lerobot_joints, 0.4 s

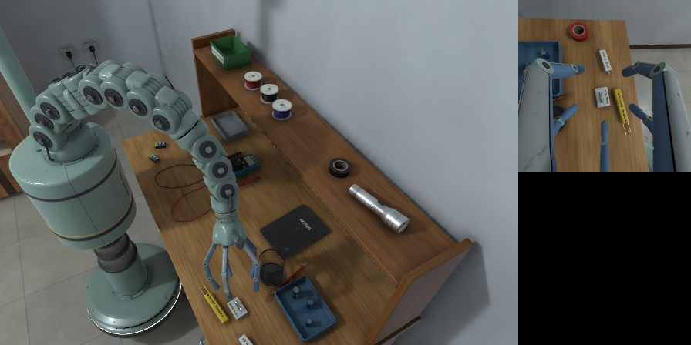R joints 48 21 1 19 -54 11 -127, 315 -552 900, -15 -49 -86, -56 76 -33, 103, tips 0 -65 192, 55 -18 192, 31 43 192, -32 44 192, -55 -18 192. Torso joints 222. Camera 140 -1009 1861, 33 61 -72, 88 -48 0
{"j1.pos": 47.6, "j2.pos": 21.1, "j3.pos": 0.8, "j4.pos": 19.5, "j5.pos": -53.8, "j6.pos": 11.2, "j7.pos": -126.9, "grip.pos": 56, "thumb_x.pos": 0.0, "thumb_y.pos": -65.0, "thumb_z.pos": 191.7, "index_x.pos": 55.2, "index_y.pos": -17.9, "index_z.pos": 191.9, "middle_x.pos": 31.4, "middle_y.pos": 43.2, "middle_z.pos": 191.6, "ring_x.pos": -32.1, "ring_y.pos": 44.2, "ring_z.pos": 191.7, "little_x.pos": -55.1, "little_y.pos": -17.9, "little_z.pos": 191.9, "t1.pos": 222.4}

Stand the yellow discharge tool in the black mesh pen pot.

{"j1.pos": 45.0, "j2.pos": 21.9, "j3.pos": 10.0, "j4.pos": 17.4, "j5.pos": -44.1, "j6.pos": 11.7, "j7.pos": -138.9, "grip.pos": 41, "thumb_x.pos": 0.0, "thumb_y.pos": -48.7, "thumb_z.pos": 191.7, "index_x.pos": 37.0, "index_y.pos": -12.6, "index_z.pos": 191.9, "middle_x.pos": 24.0, "middle_y.pos": 33.1, "middle_z.pos": 191.6, "ring_x.pos": -24.6, "ring_y.pos": 34.0, "ring_z.pos": 191.7, "little_x.pos": -37.0, "little_y.pos": -12.6, "little_z.pos": 191.9, "t1.pos": 222.4}
